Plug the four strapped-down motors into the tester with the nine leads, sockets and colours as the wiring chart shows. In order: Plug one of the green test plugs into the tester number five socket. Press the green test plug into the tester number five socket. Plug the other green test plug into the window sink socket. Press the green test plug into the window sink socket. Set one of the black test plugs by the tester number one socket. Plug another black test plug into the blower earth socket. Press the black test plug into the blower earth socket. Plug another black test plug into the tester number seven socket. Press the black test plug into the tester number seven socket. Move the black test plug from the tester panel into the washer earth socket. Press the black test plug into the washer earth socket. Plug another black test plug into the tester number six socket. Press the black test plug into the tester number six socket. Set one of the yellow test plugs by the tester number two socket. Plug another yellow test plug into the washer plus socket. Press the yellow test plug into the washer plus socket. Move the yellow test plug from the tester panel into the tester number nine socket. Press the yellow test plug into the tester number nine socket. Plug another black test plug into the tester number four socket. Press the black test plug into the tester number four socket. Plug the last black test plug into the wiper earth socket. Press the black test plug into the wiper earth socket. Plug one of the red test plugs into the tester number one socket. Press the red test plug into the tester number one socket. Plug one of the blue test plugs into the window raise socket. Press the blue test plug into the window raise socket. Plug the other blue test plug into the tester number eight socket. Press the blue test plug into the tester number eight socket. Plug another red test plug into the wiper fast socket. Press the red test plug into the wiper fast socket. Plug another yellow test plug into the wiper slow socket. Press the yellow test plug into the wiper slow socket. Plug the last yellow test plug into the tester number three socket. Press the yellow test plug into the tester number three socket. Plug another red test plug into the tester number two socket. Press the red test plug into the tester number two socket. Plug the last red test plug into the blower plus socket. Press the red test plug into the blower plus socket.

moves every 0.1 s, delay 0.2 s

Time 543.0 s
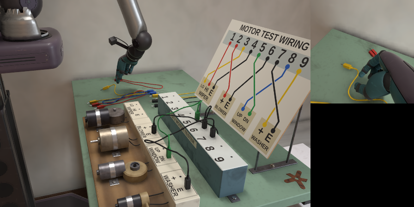C526 R461608532467594489469500595006t515532625i515562626m506544575r490540566l479539559e457480516

R520507489501478498500
R520509489501478498500
R515507491501483498500
R509505494501490499500
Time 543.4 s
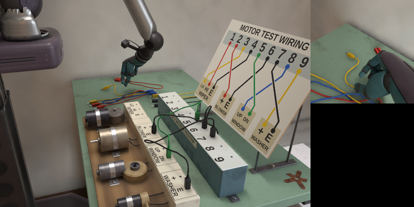C526 R468610529473595482446500584006t515532624i515562626m506544575r490540566l478539559e459486517

hold
R500500498
hold
hold
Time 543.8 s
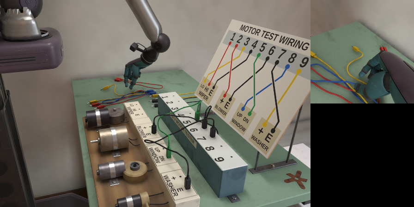C526 R471612527476595480436500577006t515532624i515562626m506544575r490540566l478539559e460488518

R493501491501494499500
R487503483502487498500
R482506477502483497500
R481508477502482497500
R484513481502484498500
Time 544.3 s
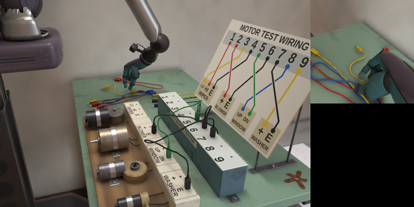C526 R469613524479596480429500571006t515532624i515562626m506544575r490540566l478539559e460487518

R489516487502488499500
R493517492501493500500
R497514496
R498509497
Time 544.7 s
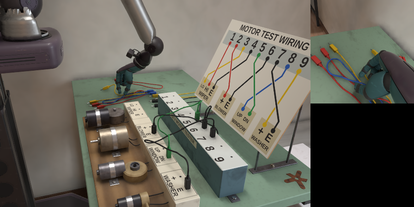C526 R464617518485597479418500558006t515532624i515562626m506544575r490540566l478539559e460490520

hold
hold
Rt500505500i501494500
R500501499500499499500
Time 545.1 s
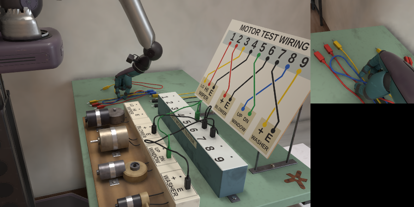C526 R464620517485597479417500556006t515532624i515562626m506544575r490540566l478539559e460492520

Rt500505500i501493500
Rt500505500i501493499
Rt500505500i500497499
Rt500505500
